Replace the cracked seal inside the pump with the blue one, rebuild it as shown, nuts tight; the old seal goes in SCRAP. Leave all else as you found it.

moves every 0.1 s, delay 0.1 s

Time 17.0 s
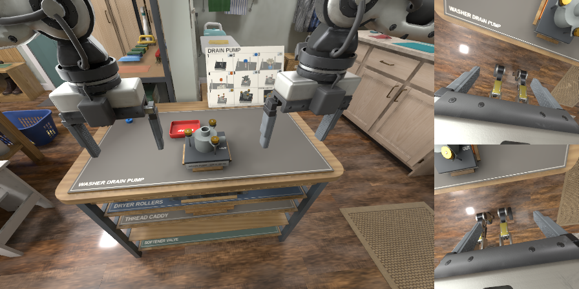C542 R535552314500600500598500518110e603508292 L454554310500600500598500518110e393506272

hold
B505500497
B517500490
B533499480
B546499472
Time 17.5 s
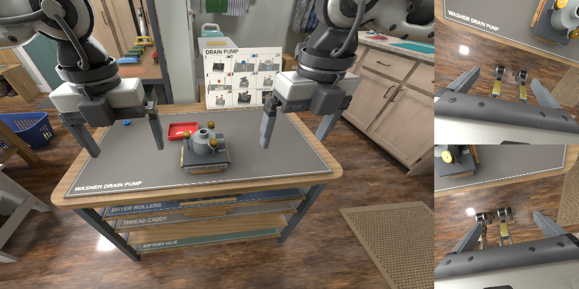C542 R535552314500600500598500518110e603508293 L454554310500600500598500518110e393506273

B553499468
B552499468
B546499472
R501500499 B534499480
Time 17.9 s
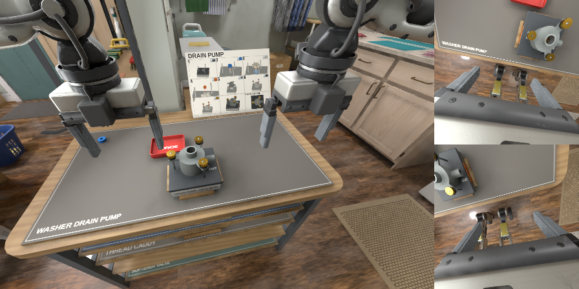C543 R535552314500600500598500518110e603508292 L454554310500600500598500518110e393506272

B517499489
R500499498
hold
hold
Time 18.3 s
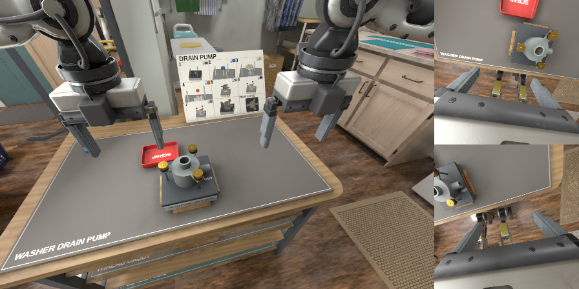C542 R535552314500600500598500518110e603508292 L454554310500600500598500518110e393506273

hold
hold
hold
R496501500500505500460 L496502499500500500460
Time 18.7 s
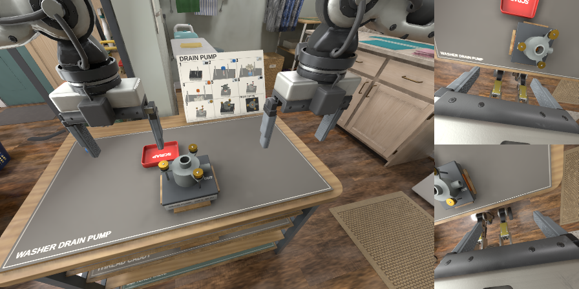C542 R535552314500600500598500518110e603508292 L454554310500600500598500518110e393506272

R491503501500513500460 L490506497500499500460
R483505501500524500460 L480511495500499500460
R476507501500534500460 L471515493500499500460
R469509502500545500468e476487515 L463519491500498500468
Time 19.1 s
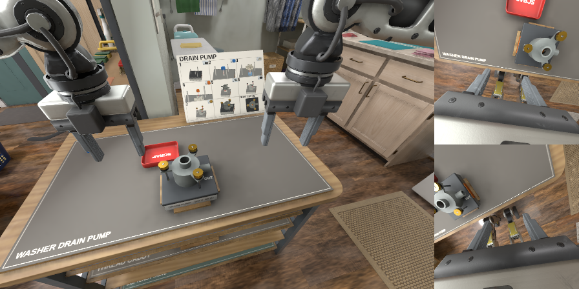C542 R528554314500600500599500484038e598506296 L446559308500600500598500519038e387509267

R465510502500552500500e470485516 L458522489500498500500
R463510502500555500500e467486516 L455524488500498500500
R462511502500556501500e465488515 L455524488500498500500
R462511502501556501500e464489513 L457522489500498500500
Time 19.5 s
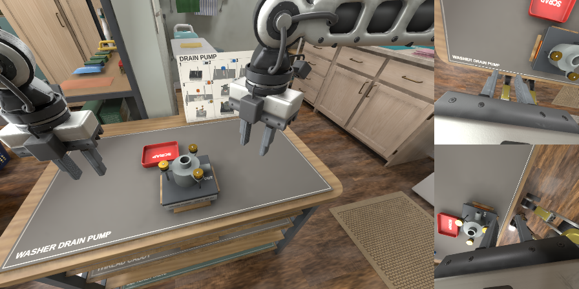C542 R513559315500600500557499418036e584500303 L427569303500600501597499522036e376517252

R462510502501556500500e463489511 L461521490499498500500
R462510502500556500500e462490509 L469517492
R463511502500555501500e462490506 L477512494500499501500
R465511502500553501500 L486507496
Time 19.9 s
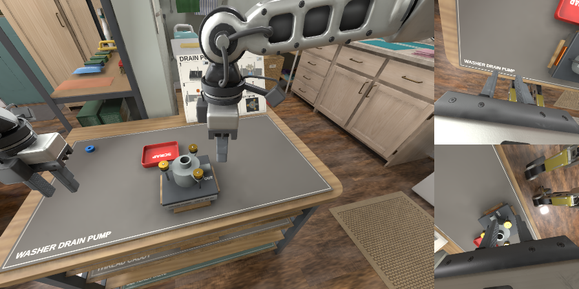C542 R496563316500600500478500403036e567496307 L414576299500600500597500524036e371522241

R467509502501549500500 L492504498
R473508502500540500500 L497502499500499500500
R480506501500530501500 L499500500
R489503500500518501500
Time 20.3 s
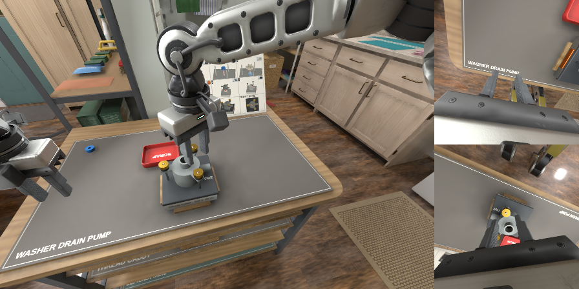C542 R484567317500600500426500433036e554494308 L411577298500600500597500525036e370522239

R494501500501509500500
R498501501501504500500
R499500501
R500500500
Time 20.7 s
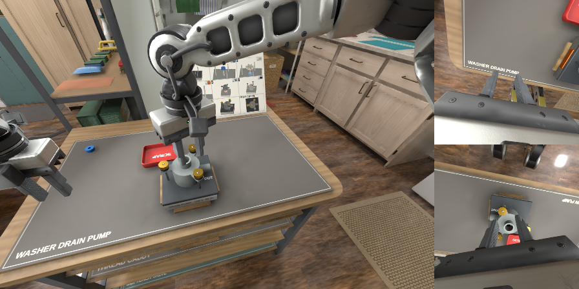C542 R483567317500600500420500440036e552494308 L411577299500600500597500525036e370522239

hold
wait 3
R503502502
R505505503499500500500
R506514504
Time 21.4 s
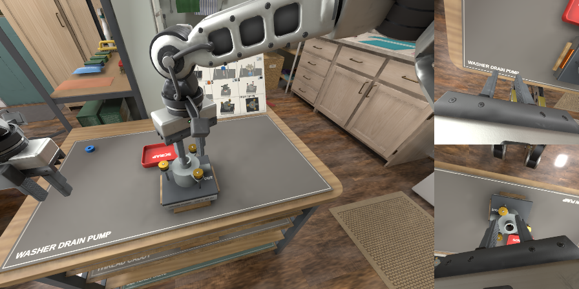C542 R484568317500600500420500440036e553494308 L411577299500600500597500525036e370522239

R505522504
R503528502
R502530501
R501526500e495509504
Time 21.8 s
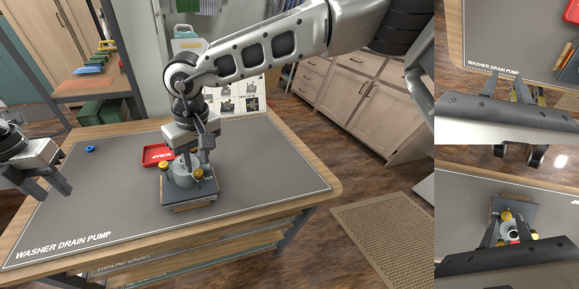C542 R485580318500600499420500440036e553500310 L411577299500600500597500525036e370522239

R500518500e495505502
R499510500
R500506500
R500503500
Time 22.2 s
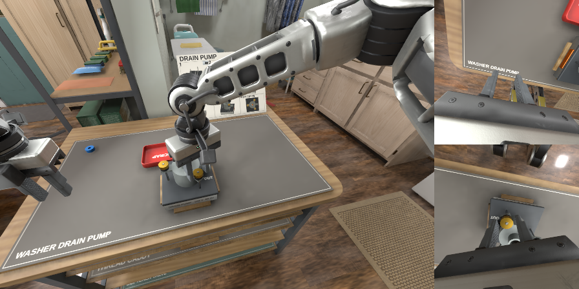C542 R485585318500600500420500440036e551501311 L411577299500600500597500525036e370522239

hold
hold
R500500500500500500464
hold
hold
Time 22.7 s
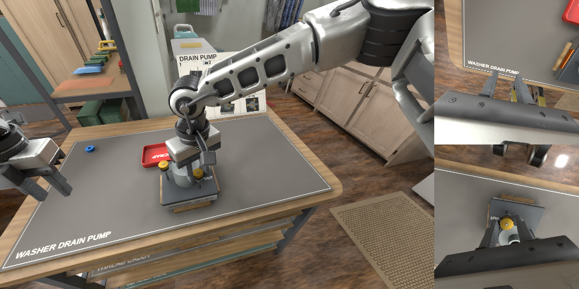C542 R485585318500600500420500440023e551502311 L411577299500600500597500525036e370522239

hold
R500500500500496500500
R500500500500477500500
R500500500500456500500
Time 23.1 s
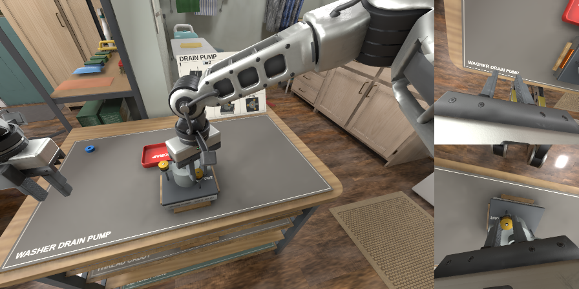C542 R485585318500600500424500435023e552503312 L411577299500600500597500525036e370522239

R500500500500447500500
R500500500500445500500
R500500500500444500500e503506502
R500500500500444500500
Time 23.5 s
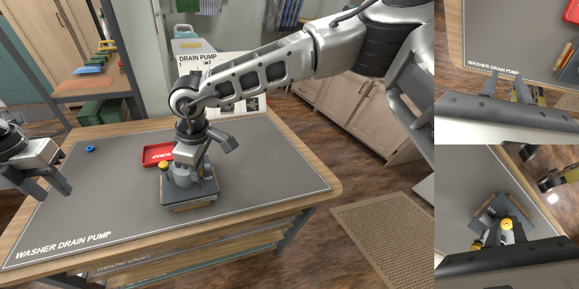C542 R485585318500600500493500400023e553507313 L411577299500600500597500525036e370522239

R500500500500445500500
R500500500500445501500
R500500500500444501500
R500500500500444500500e502505501
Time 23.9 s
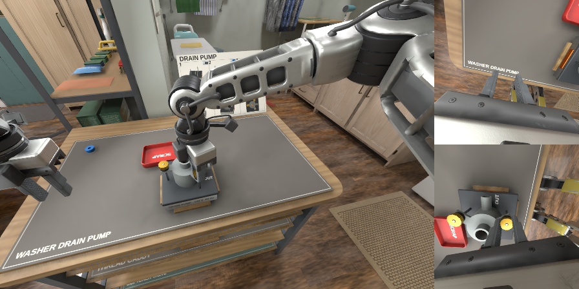C542 R485585318500600500569500428023e555511314 L411577299500600500597500525036e370522239

R500500500500445500500
R500500500500445500500
R500500500500444500500
R500500500500444500500
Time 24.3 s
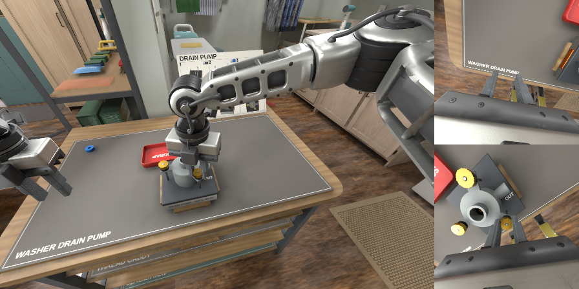C542 R485585319500600500600500502023e555513315 L411577299500600500597500525036e370522239

R500500500500444500500e502504501
R500500500500444500500
R500500500500445500500
R500500500500449500500
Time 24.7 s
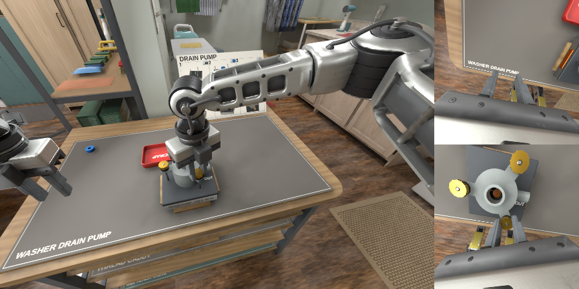C542 R485586319500600500565500576023e556516315 L411577299500600500597500525036e370522239

R501500500500467500500
hold
hold
hold
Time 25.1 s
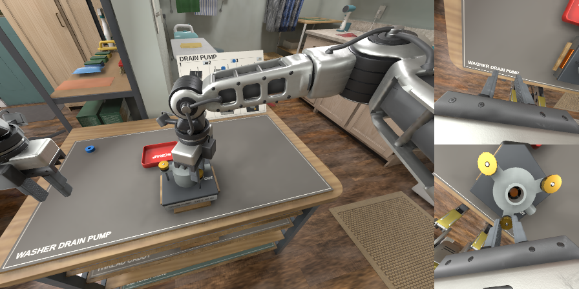C542 R485586318500600500531500595023e556517315 L411577299500600500597500525036e370522239

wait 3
R501500500500502500510
R501500500500508500500
R500500500500527500500e499494499
R499500500500545500500
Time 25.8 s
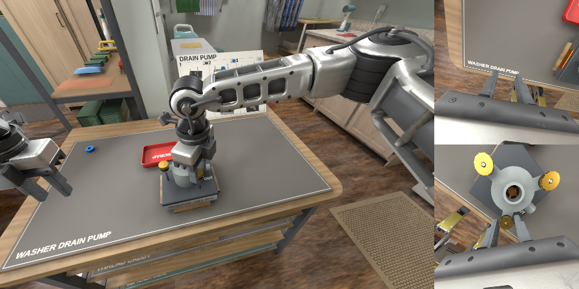C542 R485586318500600500548500588033e556516315 L411577299500600500597500525036e370522239

R499499500500553500500
R500500500500555500500
R500500500500555500500e499494499
R500500500500555500500
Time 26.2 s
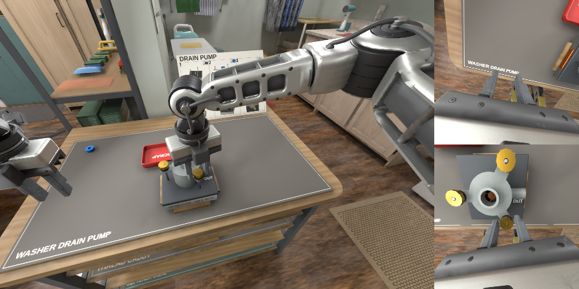C542 R485586319500600500597500526033e555514315 L411577299500600500597500525036e370522239

R500499500500555501500e499492498
R500500500500555501500
R500500500500555500500
R500500500500555500500
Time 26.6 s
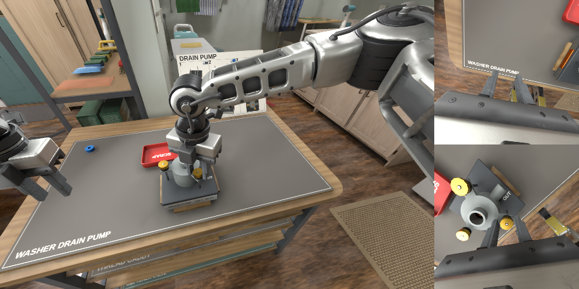C542 R485585319500600500584500446033e555511314 L411577299500600500597500525036e370522239

R500500500500556500500e497491498
R500500499500555500500
R500500500500555500500
R500500500500555500500e497490497
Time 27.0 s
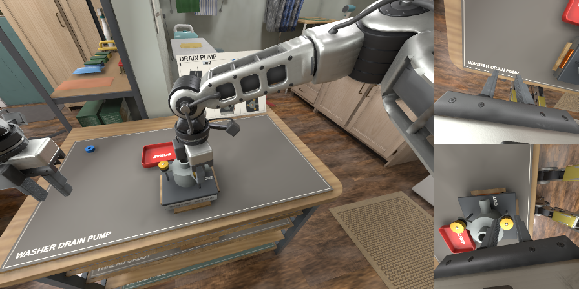C542 R485585318500600500518500402033e554508313 L411577299500600500597500525036e370522239

R500500500500555500500
R500499500500555500500
R500500500500555500500
R500500500500556500500
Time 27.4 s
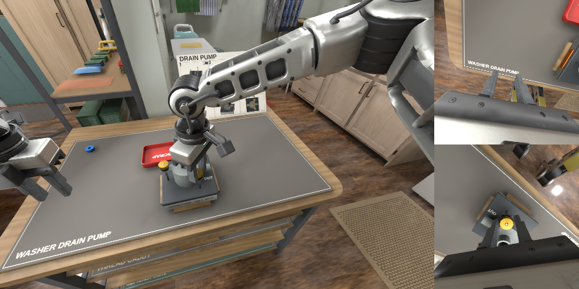C542 R485585318500600500439500420033e552504312 L411577299500600500597500525036e370522239

R500500500500556500500e495487495
R500500500500555500500
R500500500500554500500
R500500500500555500500
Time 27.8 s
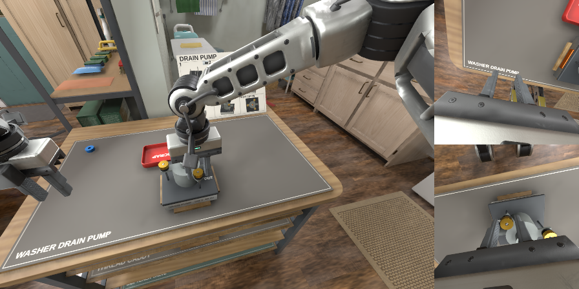C542 R485585319500600500400500491033e550499310 L411577299500600500597500525036e370522239

R500500500500555500500
R500499500500555500500
R500500500500555500500e490485492
R500500500500551500500
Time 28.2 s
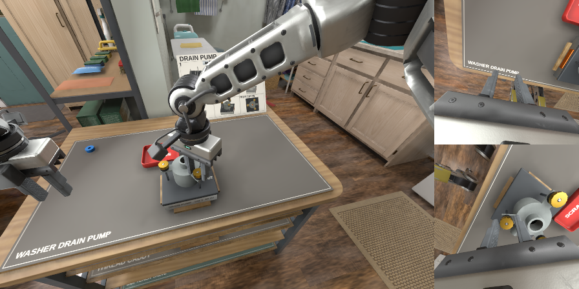C542 R485585318500600500426500567033e546493307 L411577299500600500597500525036e370522239

R500500500500532500500
R500500500500512500500
hold
hold
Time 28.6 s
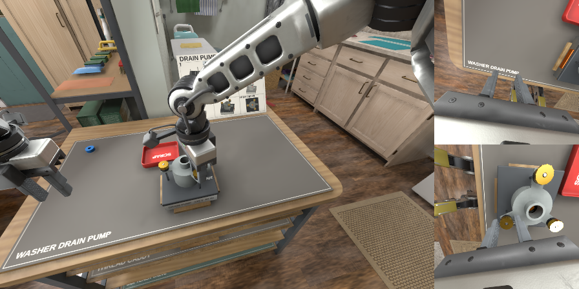C542 R485585319500600500449500586033e545491306 L411577299500600500597500525036e370522239

R500500500500499500467
hold
hold
hold
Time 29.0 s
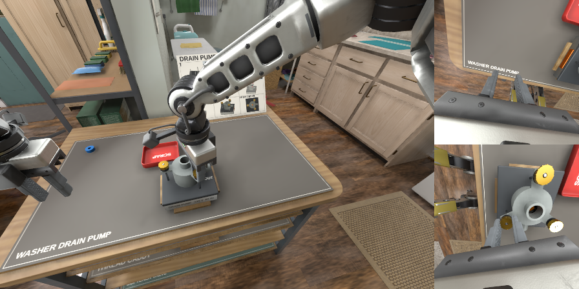C542 R485585319500600500448500585023e545491306 L411577299500600500597500525036e370522239

R500500500500496500500
R500500500500477500500
R500500500500456500500
R500500500500447500500
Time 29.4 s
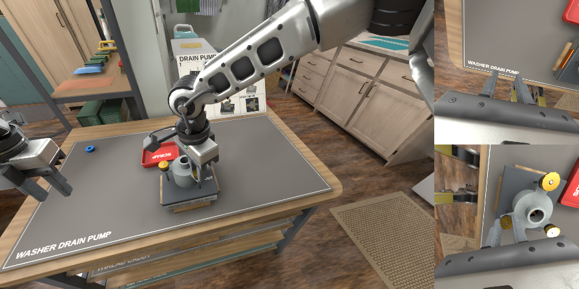C542 R485585318500600500423500563023e547494307 L411577299500600500597500525036e370522239

R500500500500445500500
R500500500500444500500
R500500500500444500500
R500500500500445500500
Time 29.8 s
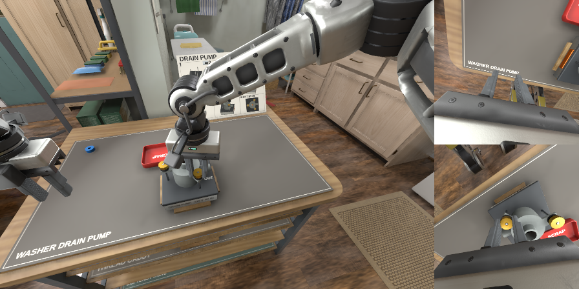C542 R485585318500600500401500485023e550500310 L411577299500600500597500525036e370522239

R500500500500445500500e504508503
R500500500500444500500
R500500500500444500500
R500500500500445500500
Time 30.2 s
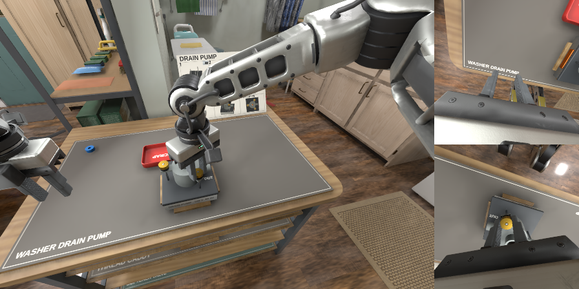C542 R485585318500600500444500417023e552504312 L411577299500600500597500525036e370522239

R500500500500445500500
R500500500500444500500
R500500500500444500500e503506502
R500500500500444500500
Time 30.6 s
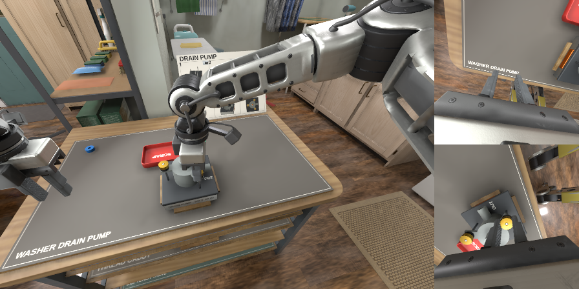C542 R485585318500600500524500403023e554508313 L411577299500600500597500525036e370522239

R500500500500444500500
R500500500500445500500
R500500500500445500500
R500500500500444500500e502505501
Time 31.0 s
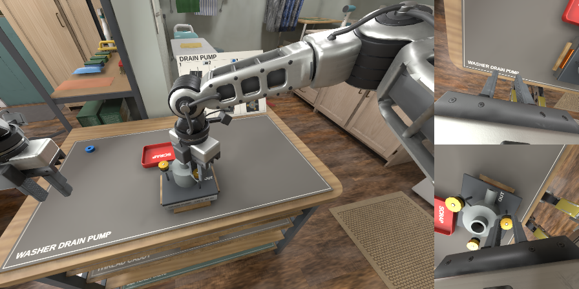C542 R485585318500600500588500452023e555512314 L411577299500600500597500525036e370522239

R500500500500444500500
R500500500500444500500
R500500500500445500500
R500500500500445500500e502505501
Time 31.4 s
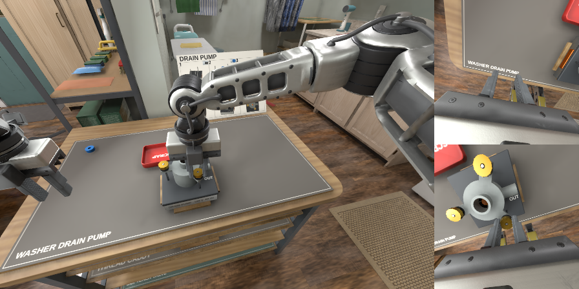C542 R485585318500600500594500533023e556514315 L411577299500600500597500525036e370522239

R500500500500444500500
R500500500500444500500
R500500500500448500500e501502500
R500500500500468500500
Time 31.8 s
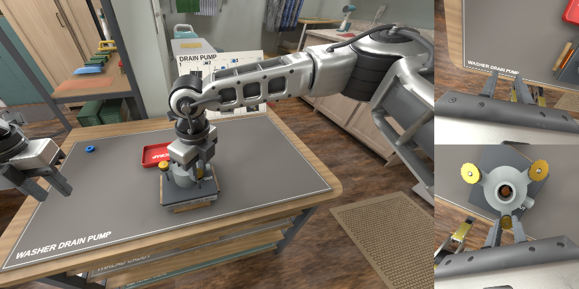C542 R485585318500600500541500591023e556516315 L411577299500600500597500525036e370522239

R500500500500488500500
hold
hold
R500500500500503500510
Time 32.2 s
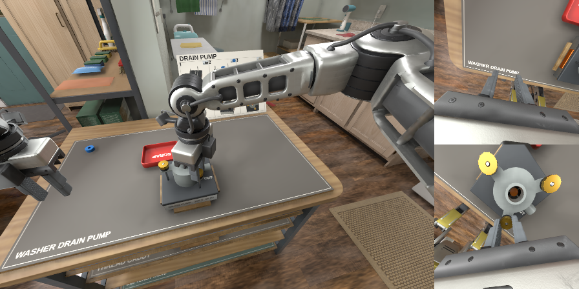C542 R485585318500600500531500595023e556516315 L411577299500600500597500525036e370522239

R500500500500508500500
R500500500500526500500
R500500500500545500500
R500500500500554500500
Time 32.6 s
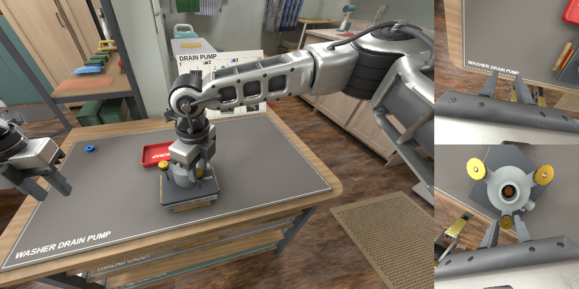C542 R485585318500600500564500577033e556515315 L411577299500600500597500525036e370522239

R500500500500555500500e499493499
R500500500500555500500
R500500500500555500500
R500500500500555501500
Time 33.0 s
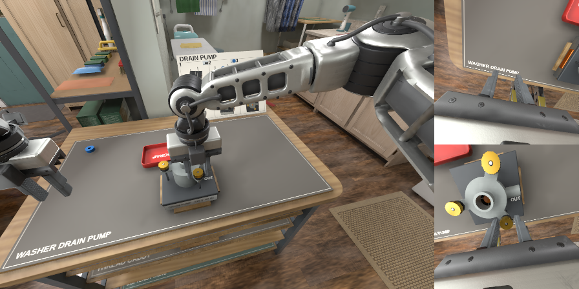C542 R485585318500600500600500505033e555513315 L411577299500600500597500525036e370522239

R500500500500555500500e499492498
R500500500499555500500
R499499500500555500500
R500500500500555500500
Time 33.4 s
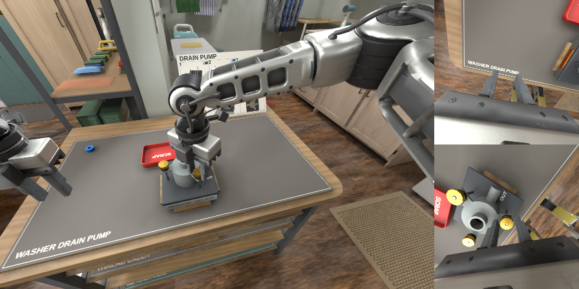C542 R485585319500600500571500430033e554510314 L411577299500600500597500525036e370522239

R500500500500555500500e498491498
R500500500500555500500
R500500500500555500500
R500500500500555500500e497490497
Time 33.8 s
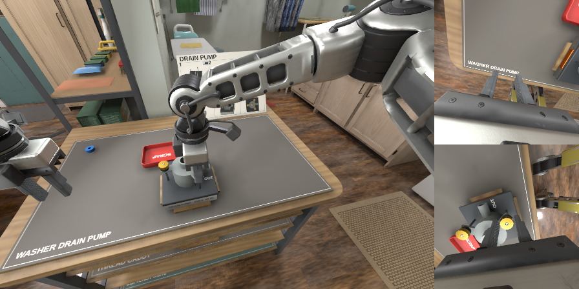C542 R485585319500600500497500400033e553507313 L411577299500600500597500525036e370522239

R501500500500555500500
R500500500500555500500
R500500500500555500500
R500500500500556500500
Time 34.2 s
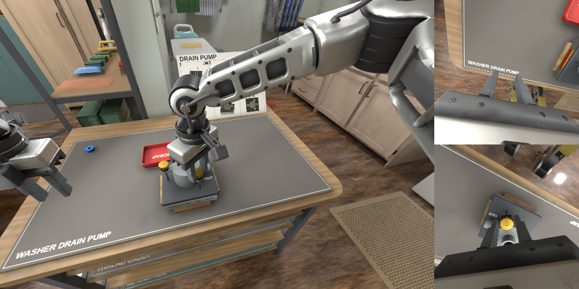C542 R485585319500600500424500435033e552503312 L411577299500600500597500525036e370522239

R500500500500555500500e493487495
R500500500500555500500
R500499500500555500500
R500500500500555500500
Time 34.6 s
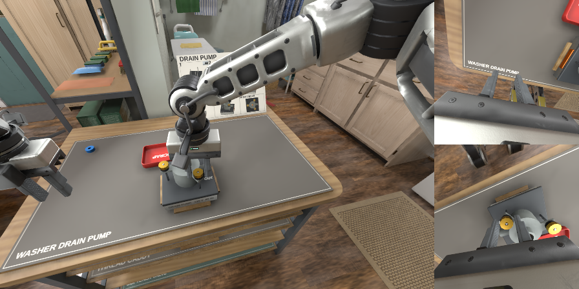C542 R485585319500600500401500512033e550498310 L411577299500600500597500525036e370522239

R500500500500555500500
R500500500499555500500
R500500500499551500500e490487492
R500500500500532500500
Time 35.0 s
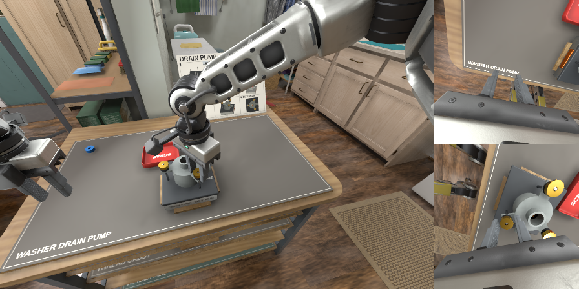C542 R485585318500600500440500580033e546493307 L411577299500600500597500525036e370522239

R500499500500512499500
hold
hold
hold
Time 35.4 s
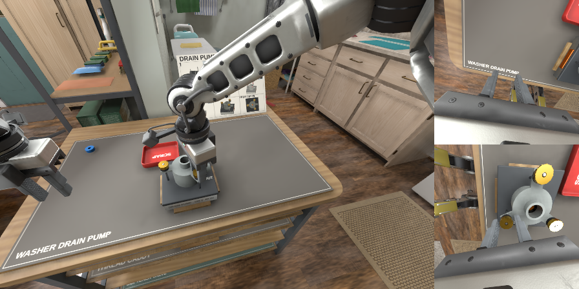C542 R485585319500600500448501586033e545491306 L411577299500600500597500525036e370522239

R500500500500500500467
hold
hold
hold
R500500500500496501500
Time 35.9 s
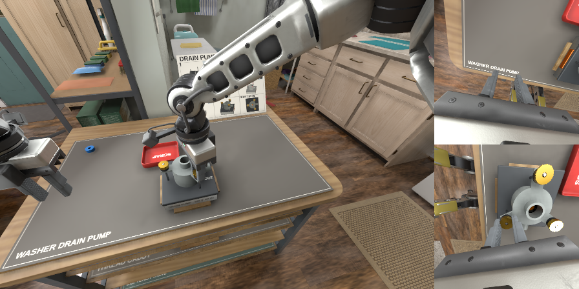C542 R485585319500600500449501586023e545492306 L411577299500600500597500525036e370522239

R500500500500476501500
R500500500500456500500
R500500500500447500500
R500500500500445500500
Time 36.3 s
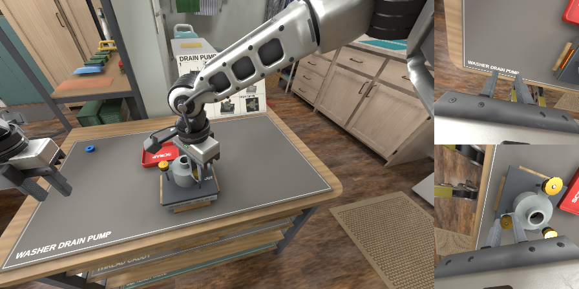C542 R485585319500600500417500555023e548496308 L411577299500600500597500525036e370522239

R500500500500444500500
R500500500500444501500
R500500500500444501500
R500500500500445500500e505510504
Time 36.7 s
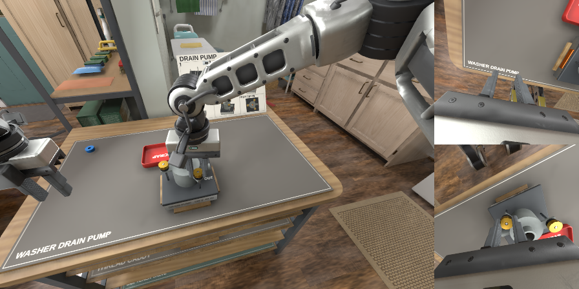C542 R485585319500600500403500475023e551501311 L411577299500600500597500525036e370522239

R500500500500445500500
R500500500500444501500
R500500500500444501500e505509503
R501500500500445500500
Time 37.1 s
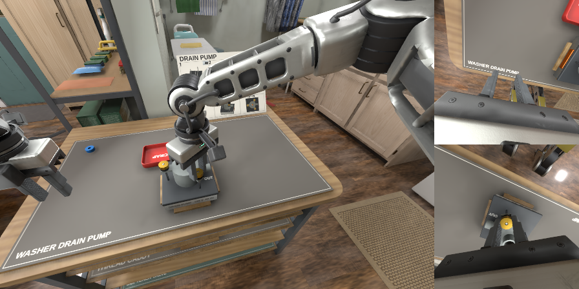C542 R485585319500600500453500412023e553505313 L411577299500600500597500525036e370522239

R501500500500445500500
R501500500500444500500
R501500500500444500500e502507502
R501500500500445500500
